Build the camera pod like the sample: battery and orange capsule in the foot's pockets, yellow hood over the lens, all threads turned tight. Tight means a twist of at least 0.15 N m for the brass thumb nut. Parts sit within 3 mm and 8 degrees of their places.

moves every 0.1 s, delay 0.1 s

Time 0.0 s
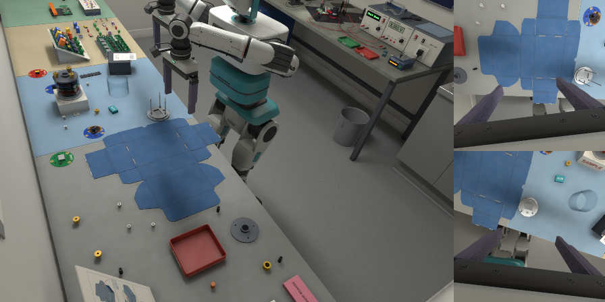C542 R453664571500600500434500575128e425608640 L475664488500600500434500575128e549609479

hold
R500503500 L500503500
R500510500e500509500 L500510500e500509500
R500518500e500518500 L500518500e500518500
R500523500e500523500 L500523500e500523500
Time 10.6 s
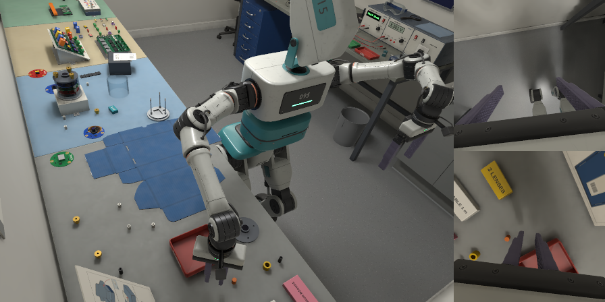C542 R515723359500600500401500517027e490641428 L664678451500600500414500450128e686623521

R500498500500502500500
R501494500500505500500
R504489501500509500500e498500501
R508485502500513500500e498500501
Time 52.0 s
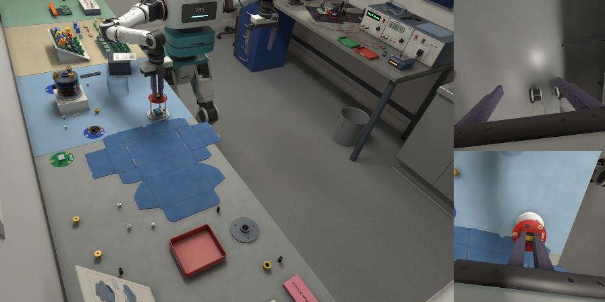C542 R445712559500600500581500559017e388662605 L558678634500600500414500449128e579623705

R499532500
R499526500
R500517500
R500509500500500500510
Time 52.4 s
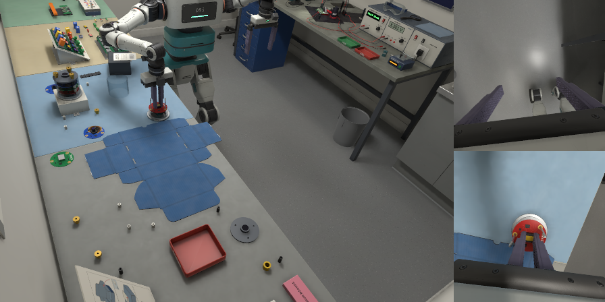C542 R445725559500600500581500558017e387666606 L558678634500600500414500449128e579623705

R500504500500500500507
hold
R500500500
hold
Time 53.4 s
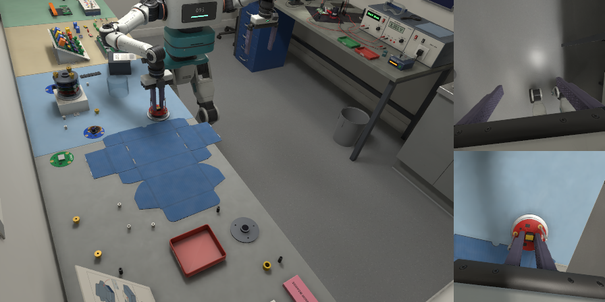C542 R445723559500600500581500558024e387665606 L558678634500600500414500449128e579623705

R499458501
R492455505
R482461510
R469474517
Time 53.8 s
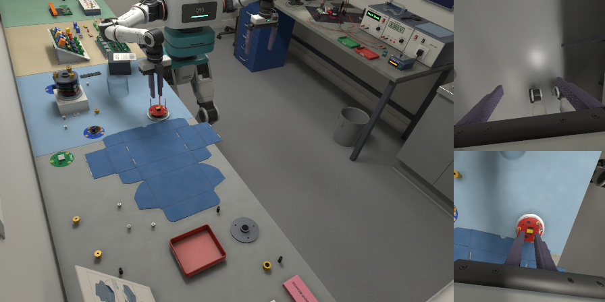C542 R441704561500600500581500558024e385659607 L558678634500600500414500449128e579623705

R459486522
R454494524
R454497525
R454500525
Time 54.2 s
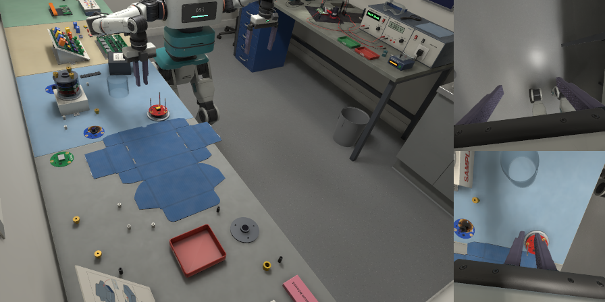C542 R421700570500600499581500558024e368659617 L558678634500600500414500449128e579623705

R454502525
R454503525
R454504525
R455506525
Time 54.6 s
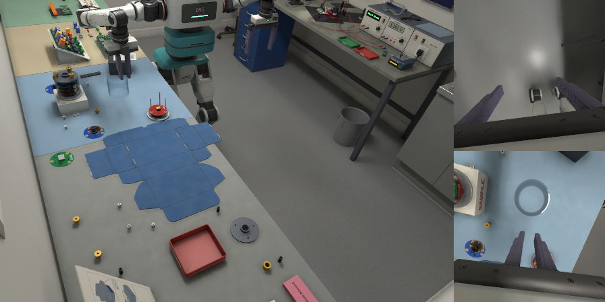C542 R400702581500600500581500559024e352658634 L558678634500600500414500449128e579623705

R455507524
R455508524
R454510525e484499544
R455512524e488501543
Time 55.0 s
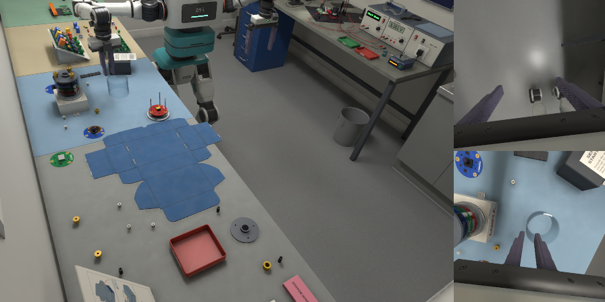C542 R380705591500600500581500558024e343657654 L558678634500600500414500449128e580623705

R456514524e491500543
R457516523e494501540
R458519522
R462525520
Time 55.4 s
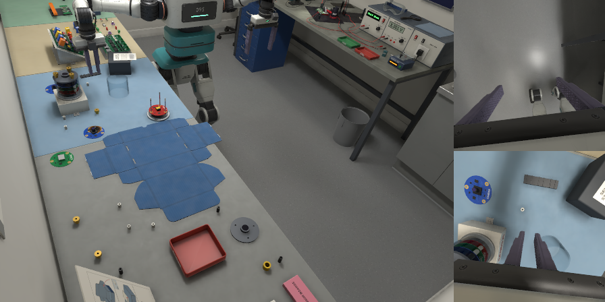C542 R360713600501600500581500559024e339657672 L558678634500600500414500449128e580623705

R468528517
R481525511
R492518505
R497509501
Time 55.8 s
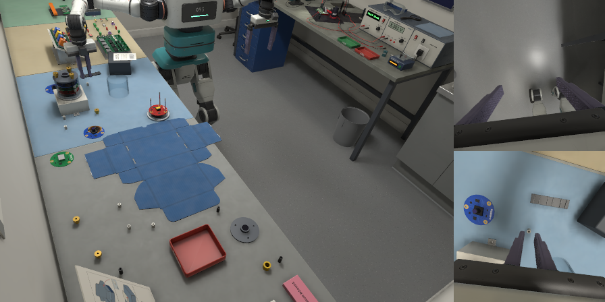C542 R351723605500600500581500559024e339657679 L558678634500600500414500449128e580623705

hold
hold
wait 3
R501500499
hold
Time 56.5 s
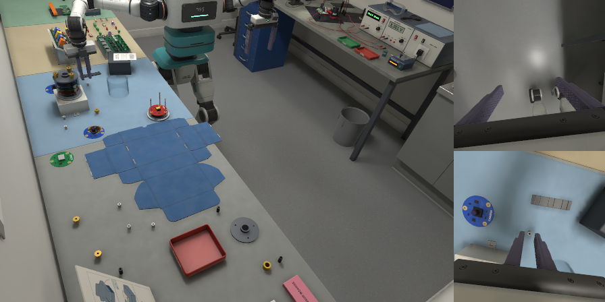C542 R350724605500600500581500558024e339657679 L558678634500600500414500449128e580623705

hold
hold
R500505500e500503499
R501511500e500504499
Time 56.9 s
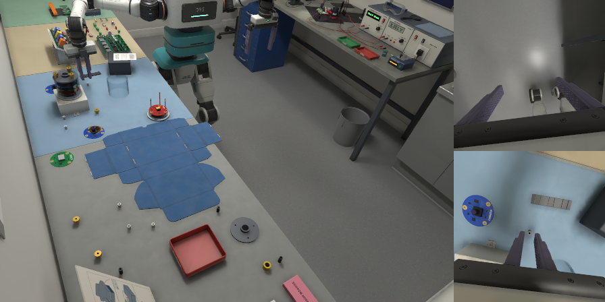C542 R351725605500600500581500558024e339657679 L558678634500600500414500449128e580623705

R501514500e500503500 Le500501500
R500515500e500501499
R500514500e499502500
R500511500
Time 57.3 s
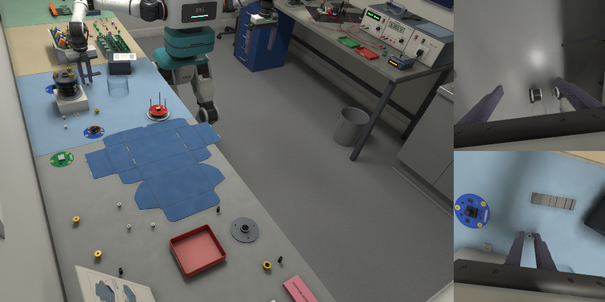C542 R351731605500600500581500558024e339658679 L558678634500600500414500449128e580623705

hold
hold
hold
R499500500500500500476
hold
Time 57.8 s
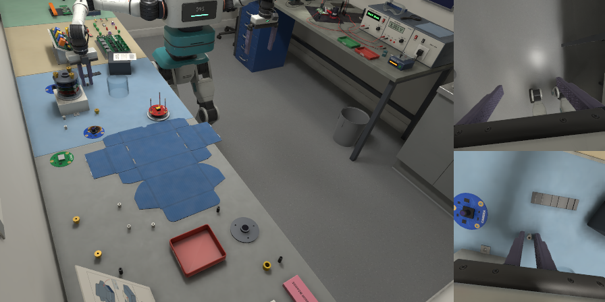C542 R351732605500600500581500558024e339658679 L558678634500600500414500449128e580623705

R500501500
hold
hold
hold
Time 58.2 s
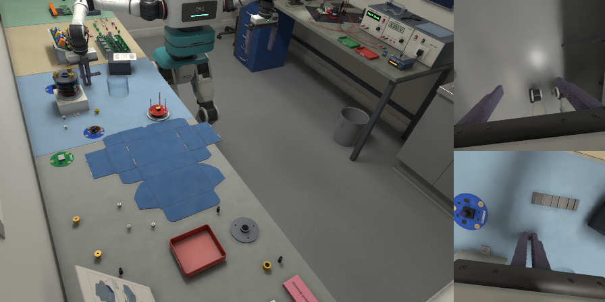C542 R351733605500600500581500558009e339658679 L558678634500600500414500449128e580623705

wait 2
R500492500
R501483500
R504470499500502500500
R510460496500504500500e500498494
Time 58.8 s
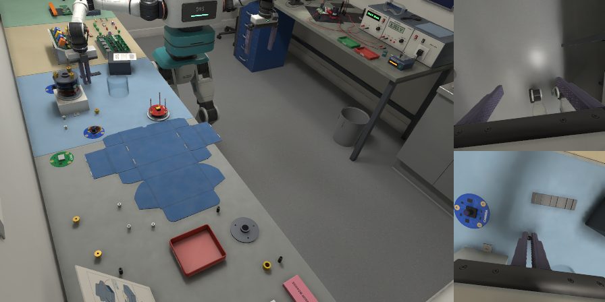C542 R351727605500600500581500558009e339657679 L558678634500600500414500449128e580623705

R520459491500504500500e500499484 Le499500500
R530463487501504500500
R537469484501505500500e502489468
R542475481500505500500e503490466
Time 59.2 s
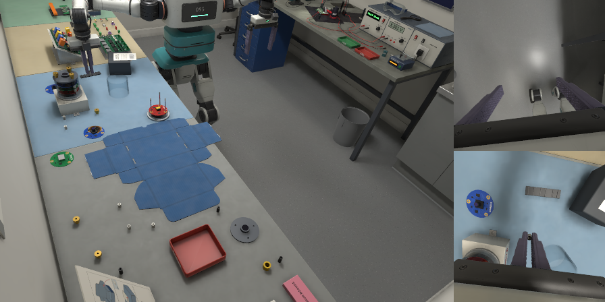C542 R361710601500600500585500553009e339655670 L558678634500600500414500449128e580623705

R545480481500505500500
R545483480500505499500
R545487480500505499500
R546488479500505500500
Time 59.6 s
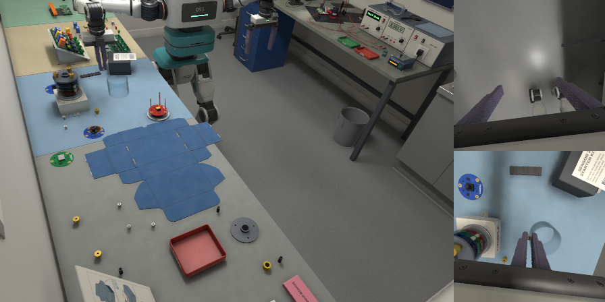C542 R381701593500600500589500546009e344655652 L558678634500600500414500449128e580623705

R547490479500505500500
R547492479500505500500
R547494479500505500500
R548496479500505500500
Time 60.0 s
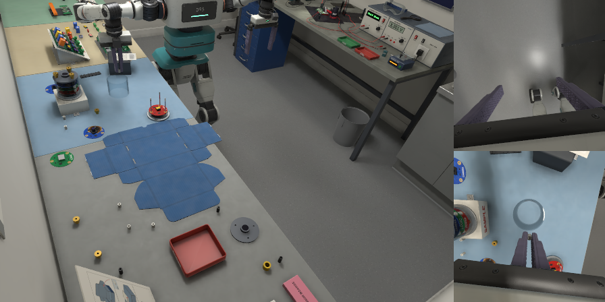C542 R402697585499600501592500539009e355658631 L558678634500600500414500449128e580623705

R548497479499505499500e532503462 Le500501500
R547499479499504499500e533500466
R547500478499504500500e535497469 Le500500500
R547503479499505500500e535493473
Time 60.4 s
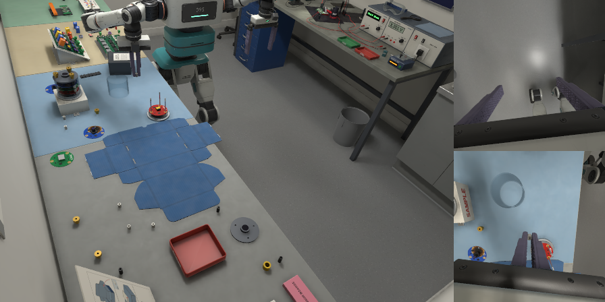C542 R424696576500600501595500532009e371658615 L558678634500600500414500449128e580623705

R545506480499504500500e533489478
R541509482499502499500e530491482
R529511487499501499500e520497489
R515511493
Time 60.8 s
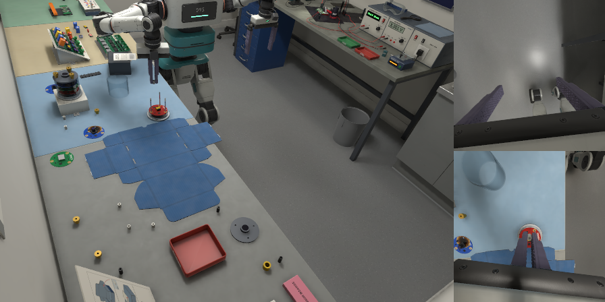C542 R443699569499600500596501527009e384655607 L558678634500600500414500449128e579623705

R506507497
hold
hold
hold
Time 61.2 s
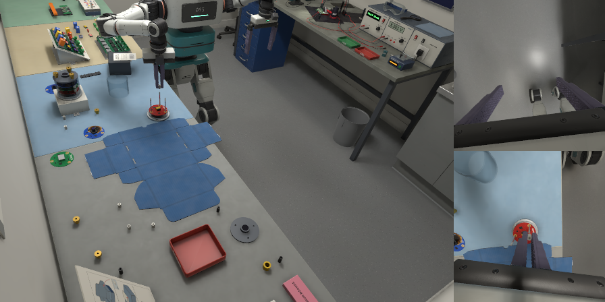C542 R446701567500600500596500527009e385655607 L558678634500600500414500449128e579623705

hold
hold
R499500501
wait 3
R500506500
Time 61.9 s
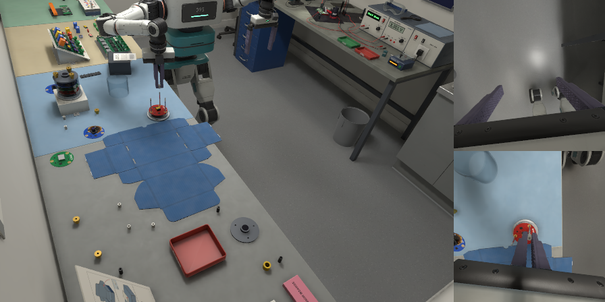C542 R445701568500600500596500527009e385655607 L558678634500600500414500449128e580623705

R499512500
R499512500
R500508500
R500506500
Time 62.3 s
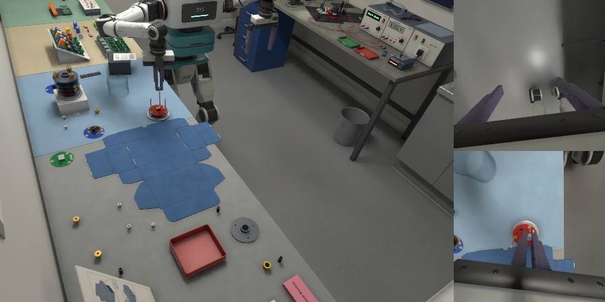C542 R445706568500600500596500527009e384657607 L558678634500600500414500449128e580623705

R500505500
hold
hold
hold
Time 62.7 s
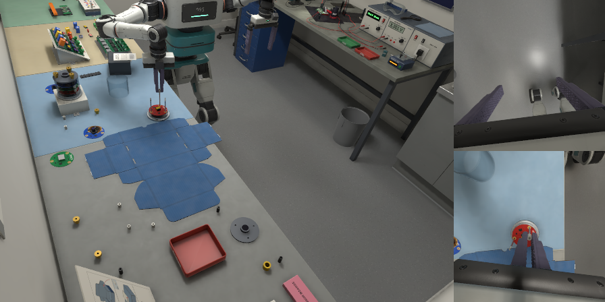C542 R445707568500600500596500527009e384657607 L558678634500600500414500449128e580623705

R500506500
R500514500
R500525500
R500532500
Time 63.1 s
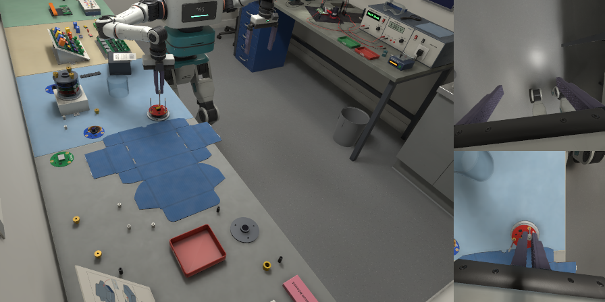C542 R445711568500600500596500527009e383660608 L558678634500600500414500449128e579623705

R500531500
R500525500
R500516500
R500509500500500500510
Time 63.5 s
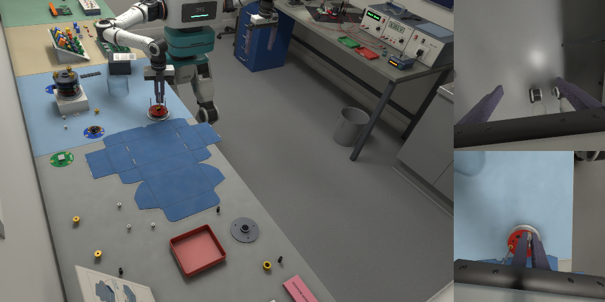C542 R445724568500600500596500527009e382663608 L558678634500600500414500449128e580623705

R500504500500500500507
R500502500
hold
hold
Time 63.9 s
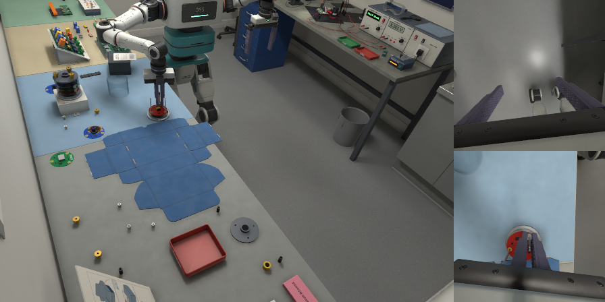C542 R445725568500600500596500527015e382664608 L558678634500600500414500449128e580623705

hold
hold
hold
R500494500
R500487500
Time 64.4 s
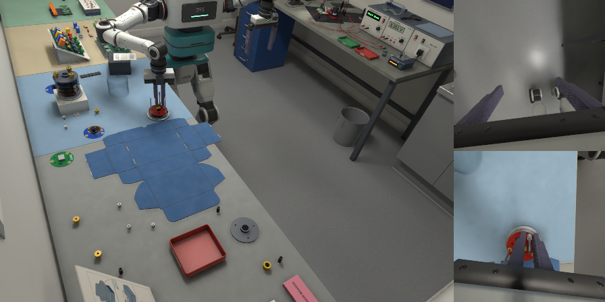C542 R445725568500600500596500527016e382663608 L558678634500600500414500449128e580623705

R500477500
R500468499
R500463500
R500465500
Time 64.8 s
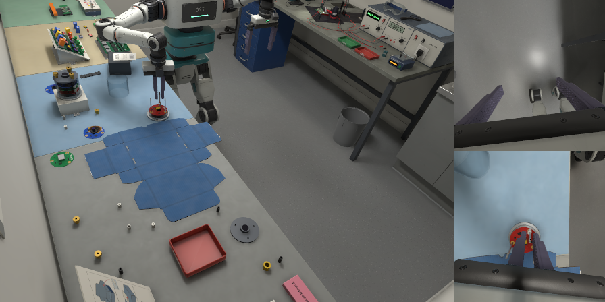C542 R445712568500600500596500527016e383660608 L558678634500600500414500449128e579623705

R500475500
R500487500
R500495500
hold
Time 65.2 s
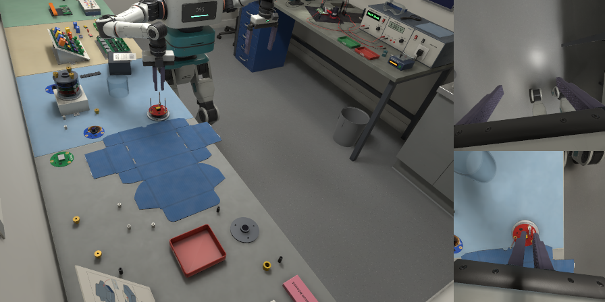C542 R445705567500600500596500527016e384657607 L558678634500600500414500449128e579623705

hold
hold
B502500500
B507500500
B514500500
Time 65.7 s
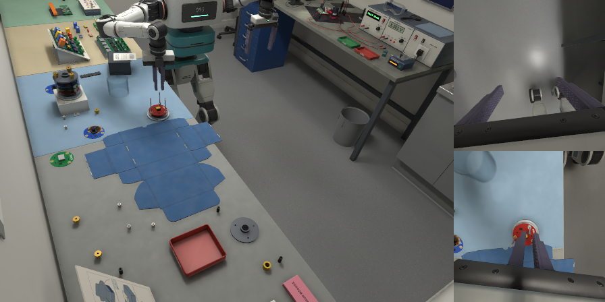C542 R446704567500600500596500527016e385657606 L559678633500600500414500449128e580623704

B521500500
B528500500
B535500500
B541500500
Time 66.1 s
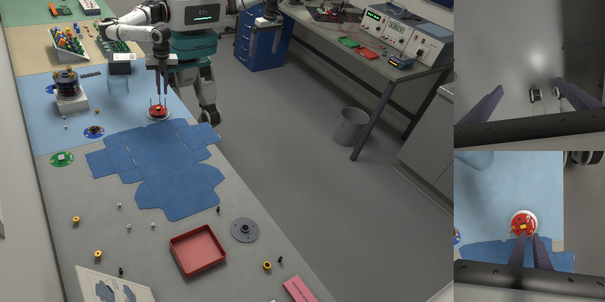C542 R452704556500600500596500527016e391657596 L565678623500600500414500449128e586623693

B546500500
B551500500
B556500499
B561500499
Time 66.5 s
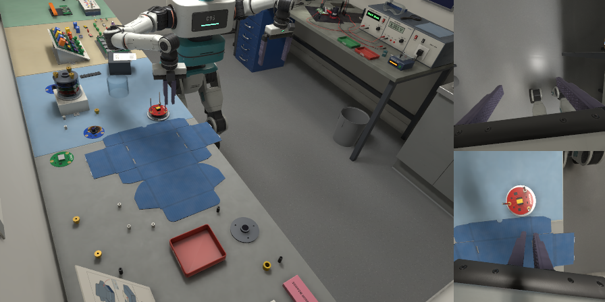C542 R463704537500600500596500527016e402657577 L576678603500600500414500449128e598623674

B564500500
B567500500
B569500500
B570500500
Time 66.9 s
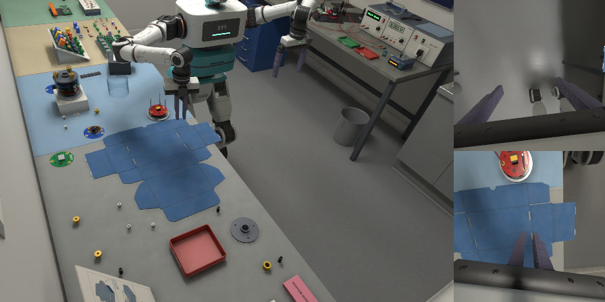C542 R478704512500600500596500527016e417657551 L591678578500600500414500449128e613623649

B570500500
B570500499
B570500499
B569500500
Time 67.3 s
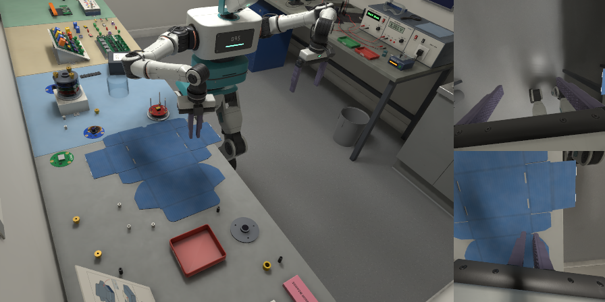C542 R494704485500600500596500527016e433657524 L607678550500600500414500449128e629623621

B566500500
B563500500
B559500500
B555500500
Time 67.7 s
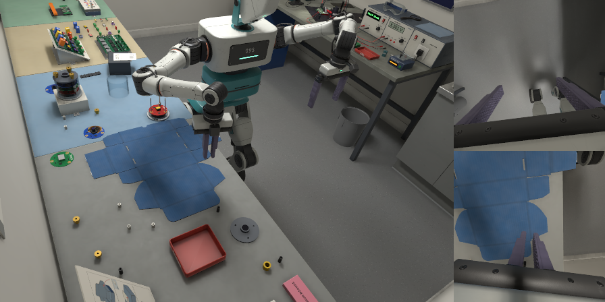C542 R508705460500600500596500527016e448657500 L621678526500600500414500449128e643623597

B550500500
B545500500
B539500500
B532500499
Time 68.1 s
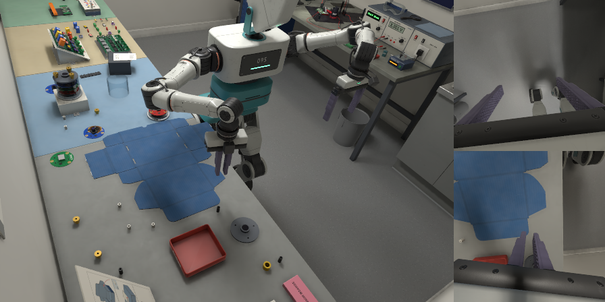C542 R519705443500600500596500527016e458657482 L632679508500600500414500449128e653623579

B526500499
B519500500
B512500500
hold
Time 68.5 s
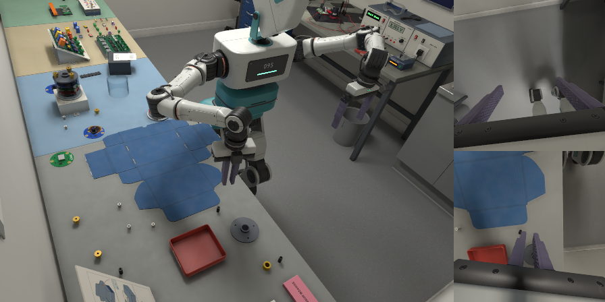C542 R523705435500600500596500527016e462657475 L636679500500600500414500449128e658623572

hold
hold
hold
hold
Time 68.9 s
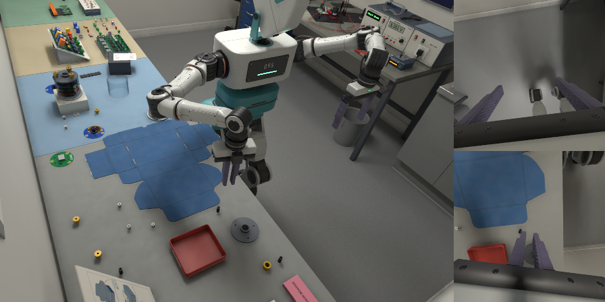C542 R523704435500600500596500527016e462657475 L636678501500600500414500449128e658623572

R495495498500499500508
R488491495
R475491489500498500500
R462495483500497500500
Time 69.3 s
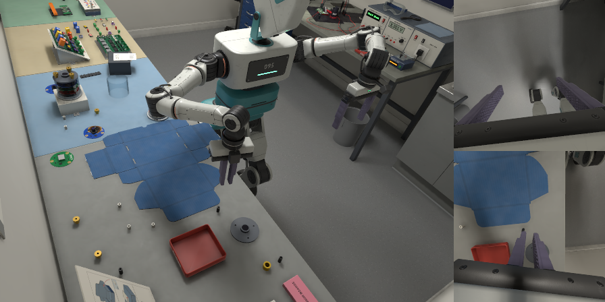C542 R517702432500600500596500529016e460656476 L636678501500600500414500449128e658623572

R454500480500497500500
R452503480500496500500
R452506480500496500500
R453509480500496500500
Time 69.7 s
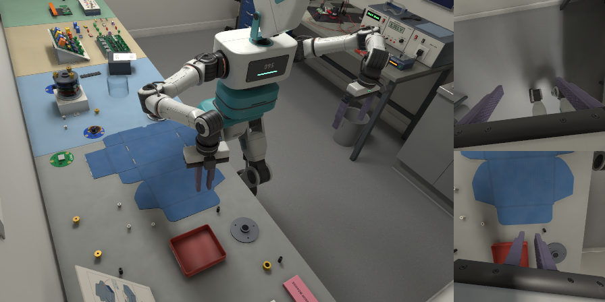C542 R497702423501600500594499534024e453657480 L636678501500600500414500449128e658623572

R453512479499496501500
R454515479499496501500
R455518481500496501500
R457522482500497500500
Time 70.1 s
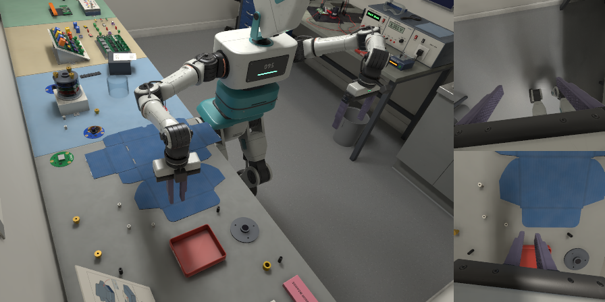C542 R477709413500600501592499540024e451658481 L636678501500600500414500449128e658623572

R463528483499497500500
R470531486499497501500
R482527491
R493519496
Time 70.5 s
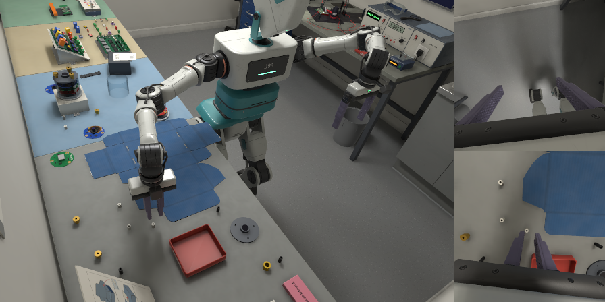C542 R464721407500600501590499543024e452661480 L636678501500600500414500449128e658623572

R499510499
R500503500
hold
hold
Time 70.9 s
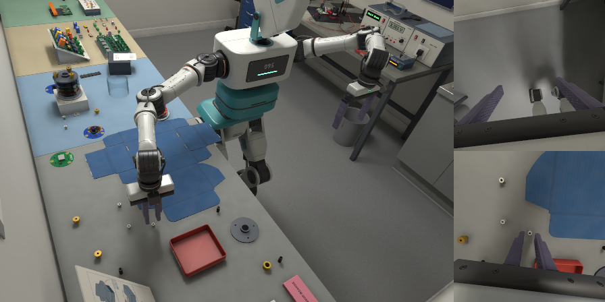C542 R463724407500600500590500543024e452662481 L636678501500600500414500449128e658623572

hold
R500505500
R500510500
R500514500
R500516500
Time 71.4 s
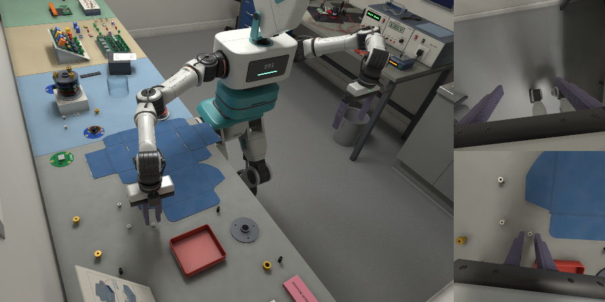C542 R463727407500600500590500543024e452663481 L636678501500600500414500449128e658623572

R501514500
R500510500
R500505500
hold
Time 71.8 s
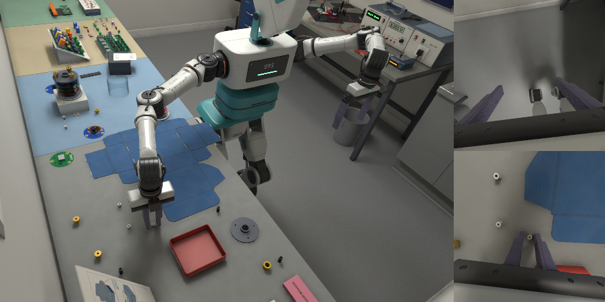C542 R463732407500600500590500543024e452665481 L636678501500600500414500449128e658623572

hold
R500500500500500500475
hold
hold
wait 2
